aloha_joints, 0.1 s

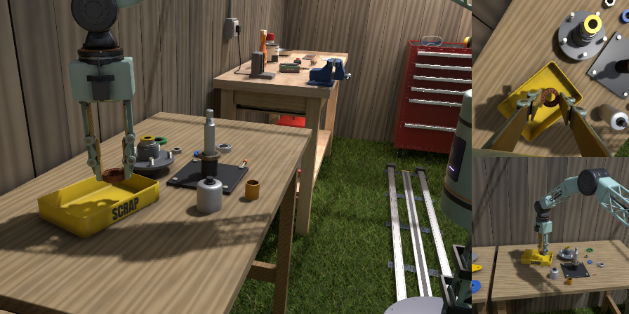R joints -27 64 61 0 57 -88, 925 462 86, -2 -1 -100, -90 -43 2, 47. Torso joints 229. Base. Camera 423 1234 460, 25 -90 -36, -96 -28 3
[-0.477, 1.110, 1.067, -0.003, 0.986, -1.533, 0.27, 0.229, 0.000, 0.000, 0.000]

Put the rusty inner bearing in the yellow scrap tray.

[-0.478, 1.103, 1.095, -0.006, 0.943, -1.501, 0.22, 0.229, 0.000, 0.000, 0.000]
